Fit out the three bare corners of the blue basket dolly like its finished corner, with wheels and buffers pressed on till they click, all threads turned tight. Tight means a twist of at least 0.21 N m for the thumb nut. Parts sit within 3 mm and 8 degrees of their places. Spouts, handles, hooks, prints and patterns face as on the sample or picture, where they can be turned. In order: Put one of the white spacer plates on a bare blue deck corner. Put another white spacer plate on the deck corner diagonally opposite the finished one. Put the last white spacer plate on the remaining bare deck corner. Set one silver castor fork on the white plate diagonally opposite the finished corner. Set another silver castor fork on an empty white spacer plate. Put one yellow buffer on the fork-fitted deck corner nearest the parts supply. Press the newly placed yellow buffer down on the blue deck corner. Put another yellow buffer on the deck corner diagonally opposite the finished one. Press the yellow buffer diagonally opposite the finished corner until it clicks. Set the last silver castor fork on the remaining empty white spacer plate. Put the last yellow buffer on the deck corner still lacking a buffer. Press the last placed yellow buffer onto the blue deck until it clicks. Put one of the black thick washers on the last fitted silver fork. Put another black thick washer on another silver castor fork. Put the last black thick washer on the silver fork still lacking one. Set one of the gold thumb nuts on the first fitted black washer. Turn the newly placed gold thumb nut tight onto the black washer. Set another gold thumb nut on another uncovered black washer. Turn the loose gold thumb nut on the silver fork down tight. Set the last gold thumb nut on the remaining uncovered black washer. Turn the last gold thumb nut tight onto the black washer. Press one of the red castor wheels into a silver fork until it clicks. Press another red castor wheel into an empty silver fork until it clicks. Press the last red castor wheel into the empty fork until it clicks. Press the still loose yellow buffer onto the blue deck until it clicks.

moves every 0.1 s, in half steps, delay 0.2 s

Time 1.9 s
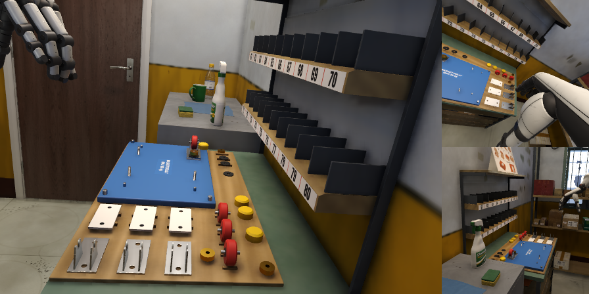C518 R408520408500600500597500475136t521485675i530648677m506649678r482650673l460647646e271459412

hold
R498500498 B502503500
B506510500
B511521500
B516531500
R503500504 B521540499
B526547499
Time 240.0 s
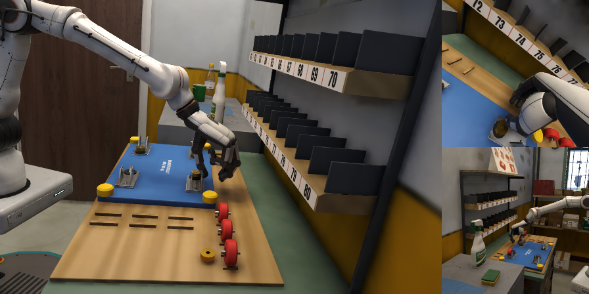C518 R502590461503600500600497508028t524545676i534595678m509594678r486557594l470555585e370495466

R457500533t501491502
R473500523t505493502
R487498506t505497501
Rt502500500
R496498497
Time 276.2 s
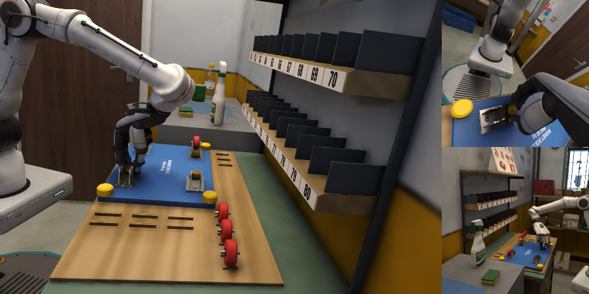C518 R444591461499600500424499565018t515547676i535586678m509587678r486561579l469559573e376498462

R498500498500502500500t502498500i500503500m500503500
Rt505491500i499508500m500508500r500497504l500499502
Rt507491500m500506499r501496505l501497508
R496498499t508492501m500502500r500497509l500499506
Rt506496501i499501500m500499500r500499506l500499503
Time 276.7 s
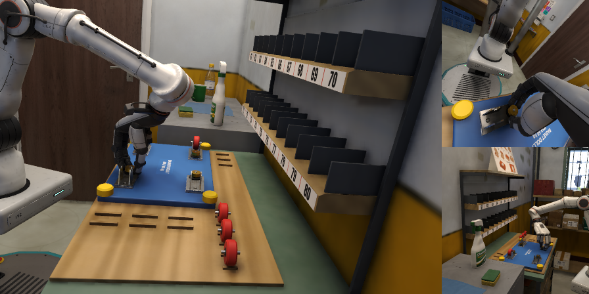C518 R444591461499600500425499566027t515543676i535590678m509593679r486560580l469559573e375498462

Rt503499501l500500502
Rt500502500r500500503l501500502
Rt499503500r500500503l501500502
Rt499503500r500500503l501500502
Rt499503500r500500503l500500502
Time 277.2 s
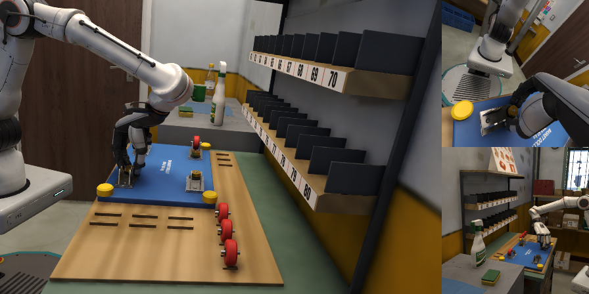C518 R444591461499600500425499566038t523536677i533595678m509595678r486557590l469557581e375498462

R500498500t499499500i500503500m500503500l500500502
R500488500500498500500t499492500i500508500m500508500l500499502
R502474498498492498500t499489500i500510500m500510500
R509456491495478493500t500492500i500507500l501499501
R518444484489462490500
R531446468488448486500
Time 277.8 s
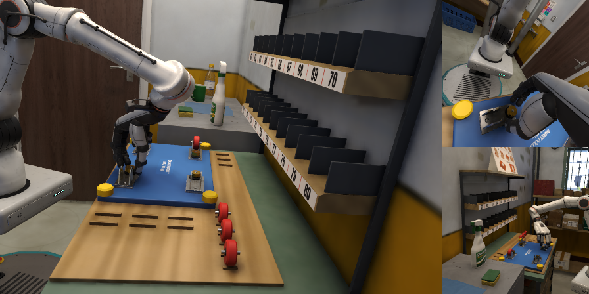C518 R444589461500600500423500564050t521531677i533602678m509602678r486557593l469556584e375497463

R543454451488438486500
R555468433488434486500
R563480420489432488500
R569490408491432491500
R571496405493434491500
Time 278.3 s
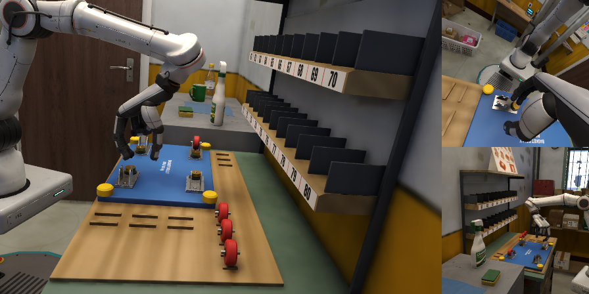C518 R455576450514599494403515520056t521528677i533605678m509605678r486557594l470555584e377498465

R574502401493432491500
R576506399491432491500
R578506398493432491500
R576506397493432491500
R576506397493432489500
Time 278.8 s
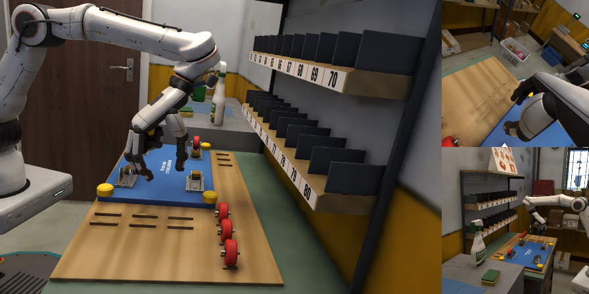C518 R475576425522597502411521459056t521528677i533605678m509605678r486557594l470555584e386503461

R576506399496434487500
R578508398498432488500
R576510401500434488500
R575512409500436488500
R571514421500440486500
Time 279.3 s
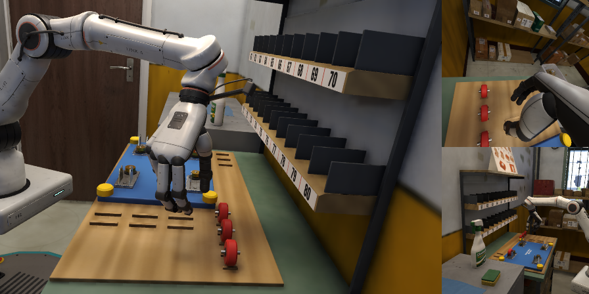C518 R497579396522596518460525412056t521528677i533605678m509605678r486557594l470555584e395511450

R563518440502450488500
R548520458501462490500
R531518478501476492500
R515512490501488494500
R507508495
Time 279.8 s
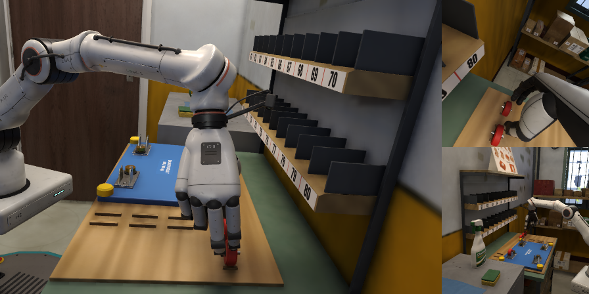C518 R513584381517594530506530405056t521528677i533605678m509606678r486557594l470555584e403523439

hold
R500500498498500498500
hold
hold
hold
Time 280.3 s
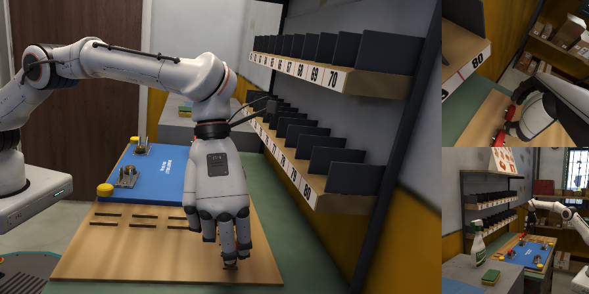C518 R515586379517594531510529405056t521528677i533605678m509606678r486557594l470555584e403524438

hold
R498498502
R499498504
hold
R498498502
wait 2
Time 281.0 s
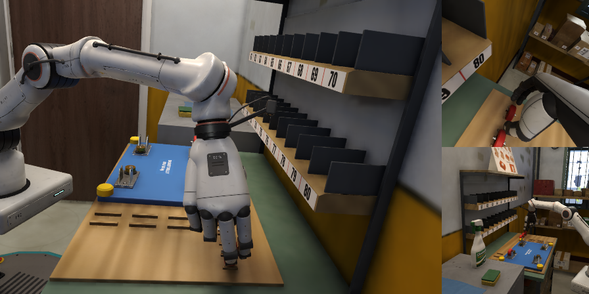C518 R515586380518594531510529405056t521528677i533605678m509606678r486557594l470555584e403523438

R498510502
R496522501500502500500
R496532501500504500500
R496532501
R498526500
R498514500
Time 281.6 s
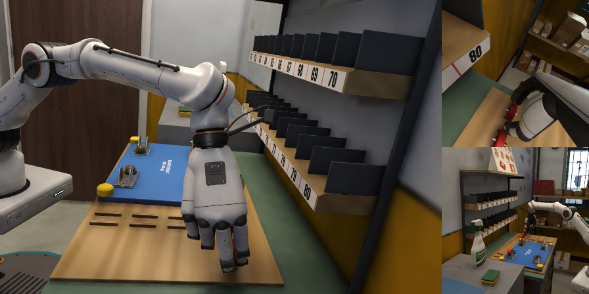C518 R514591380518594530508529405056t521528677i533605678m509606678r486557594l470555584e402523439

R498506500
hold
R498500500
hold
hold
R498498502
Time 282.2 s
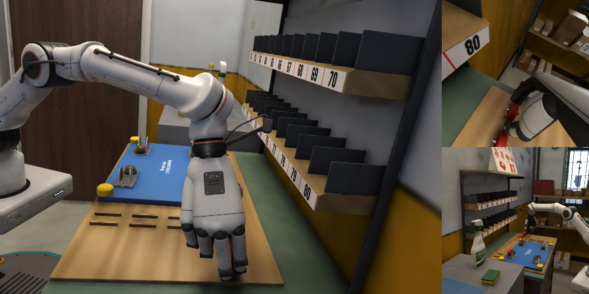C518 R514595380518594530508529405056t521528677i533605678m509606678r486557594l470555584e402523439

Rt500506500i500497500m500496500
Rt500508500i500495500m500494500
Ri500495500m500494500
Rt500501500i500495500m500494500
Ri500495500m500499500
Rt500502499i500499500m500498499
Rt501520496i499494498m499492497r500500498l500500498
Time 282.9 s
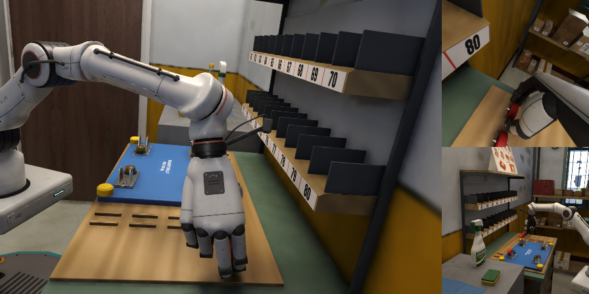C518 R514595380518594530508529405046t521532677i534599678m509599679r486557594l470555584e402523439

Rt503536490i498486496m499484494r500500496l501500496
R498496500t505546484i498479494m499478492r500500496
R498486500t504544484r500500496l501501496
R496474503i497478494m499478492r500500496l501501496
R484454516496500499500r500501496
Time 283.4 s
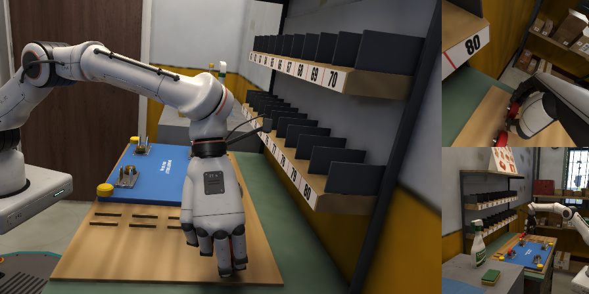C518 R514594380518594530508529405040t522537676i535598678m509598678r486557589l470556580e402523439

R469438532492500499500r500501496l500501497
R457436561490500499500t503538487i497480494m500480492r500501496l500501497
R454448587488500498500t504542485i497477494m500478492r499501496l500501497
R460464606486500500500r499501496l500501497
R464474616488500500500r499501497
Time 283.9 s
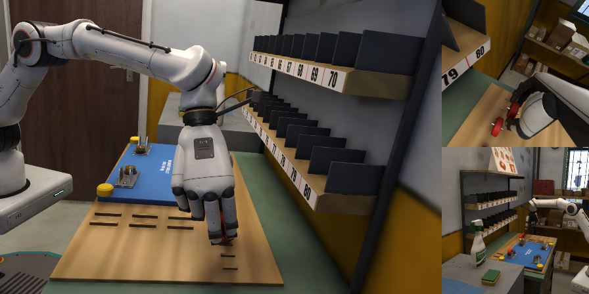C518 R508582389519595525508524403040t522537676i534599678m508598678r486558583l470558575e394512445

R470484617490500501500r500502498l500501498
R470490617490500501500
R472492619490500503500
R472494619490500503500r499502499
R470496617490500501500
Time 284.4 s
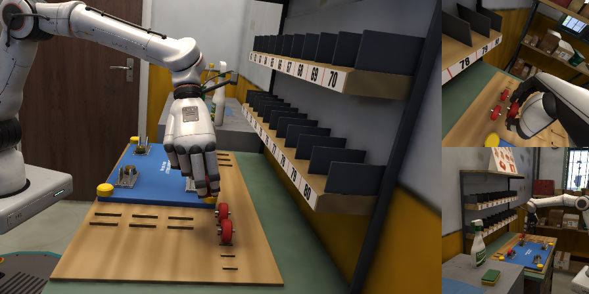C518 R500576419521597513508511401040t522537676i534598678m508598678r486560580l469559572e378499461

R471502607490500501500
R476510590492500501500
R481518568494500501500
R486518541
R493514519500498502500t503539486i497478493m500479492
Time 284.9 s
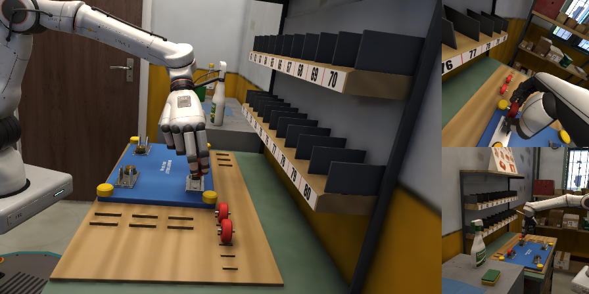C518 R493578447522598501507500400040t522537676i534598678m508598678r485561579l469559572e370495472

R497510506t502532490i497482495m500483494r500501499l500501500
R498504502t502529492i497483496m500484495
R498500500i497484496
Rt502530491
hold
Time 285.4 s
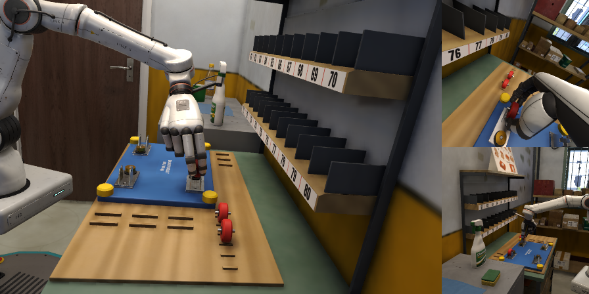C518 R492580450521598501508500400040t521536676i534598678m508598678r485562579l468560572e370495472

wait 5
R496498497
hold
hold
hold
R498506500500502500500
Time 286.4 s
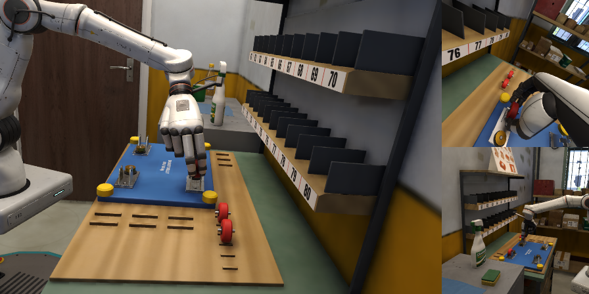C518 R492580450521598502508500400040t521536676i534598678m508598678r486562579l468560572e370495472

R498516502500504502500
R498522502
R498522500
R498520500
R498518500
R498516500
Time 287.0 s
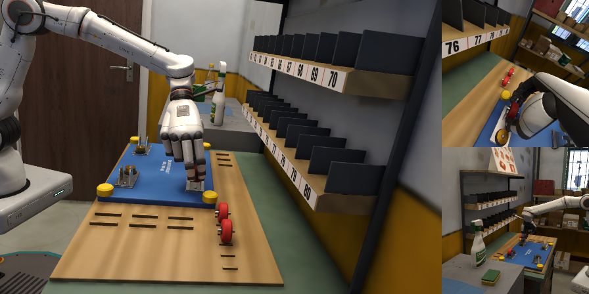C518 R492585450520598501506500400040t521536676i534598678m508598678r486562579l468560572e372496473

R498522498t503535490i497481495m500483494l501499501
R498528498t503539487i497479494m500481493
R498532500t505543485m500479492
R498532500i497479494
hold
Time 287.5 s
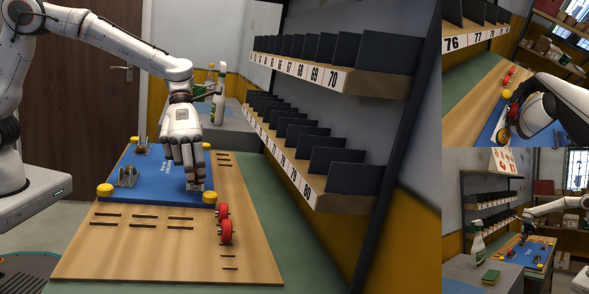C518 R492586450521598501506499400040t521536676i534598678m508597677r486562579l469559572e372496473

hold
R498524498
R498518500
R498510500
R498502500
R498498500
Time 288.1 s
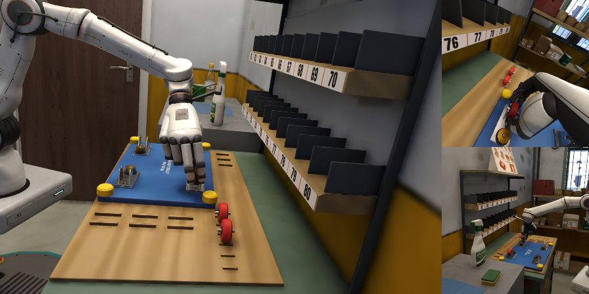C518 R492586450521598501507500400040t522537676i535598678m508597677r486562579l469559572e372496473

R500496500
hold
hold
R498496500
hold
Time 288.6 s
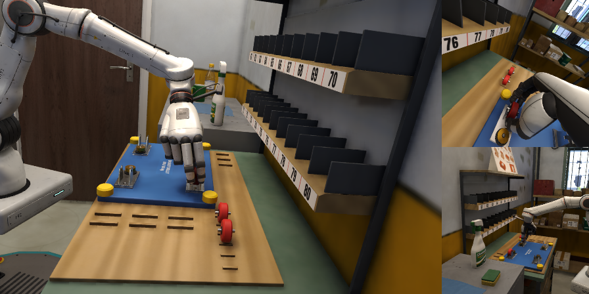C518 R492586450520598501506500400040t522536676i535598678m508598678r486562579l469559572e372496473

hold
Rt502523494i498489497m500489496
R500498500t501500500i500499500m500499500
Rt500499500i500501500m500501500
R498494500t500499500i500501500m500501500
R492488499t500499500i500502500m500502500
R487480494t500498500i500502500m500502500
R490464483504500501500t500492500i499506500m500507500r500498505l501498504
R504454468508500501500t500494500m501504500
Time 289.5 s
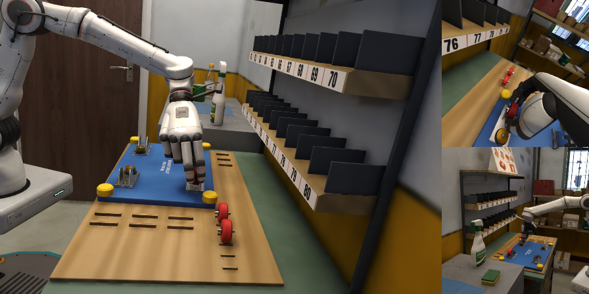C518 R491585450520598501506500400046t521534677i535601678m508600678r486562579l469559572e372496472

R523454447514500504500i499502500r500497510l501497508
R536462424516498504500r500499506l500499505
R543484405515498506500r500501505l501499503
R542502395515498506500r500500503l501500502
R544514387514500504500r500500503l501500502
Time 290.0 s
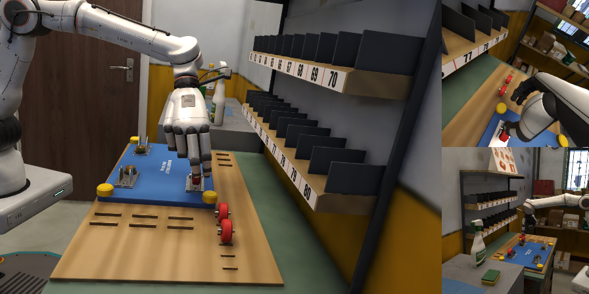C518 R496574437517598511507510401056t521528677i534605678m509605678r486559589l469556580e373497469

R541516389512500504500l500500502
R538520394512498504500r500499502l500500503
R538522400512498504500
R537526420510500501500l501500502
R532528446508500501500r500499501
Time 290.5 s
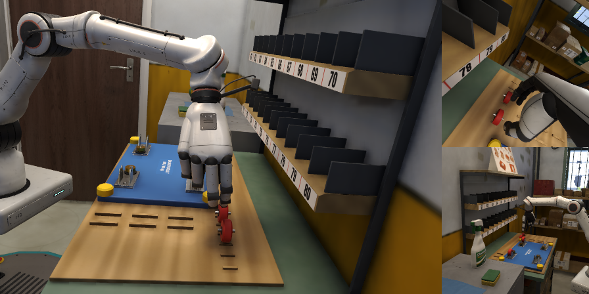C518 R507579409510596525507524403056t521527677i534605678m509605678r486558592l469556584e391507456

R520524472
R508516489
R502508500500502498500
R500504500
hold
